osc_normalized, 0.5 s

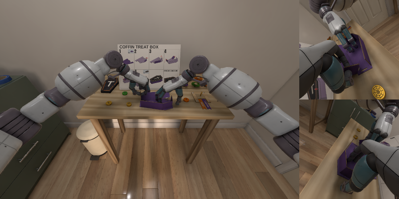R 734 -117 22, 1 2 -100, 6 100 2, 82, tips 21 8 154, 30 105 155, 6 117 155. L 784 44 39, 9 -8 -99, -1 100 -8, 0, tips 24 -42 133, 28 -61 135, 9 -56 79. Base. Head 0 40. Camera 254 0 444, 77 0 -64, 0 -100 0

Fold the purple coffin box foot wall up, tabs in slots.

[0.000, 0.002, 0.006, 0.005, -0.004, 0.003, -0.34, 0.000, 0.000, 0.000, 0.000, 0.024, -0.001, -0.002, -0.059, -0.006, -0.016, 0.005, 0.002, -0.010, -0.034, -0.019, 1.00, 0.000, 0.000, 0.000, 0.000, 0.000, 0.000, 0.000, 0.000, 0.000, 0.000, 0.000, 0.000, 0.000, 0.000]
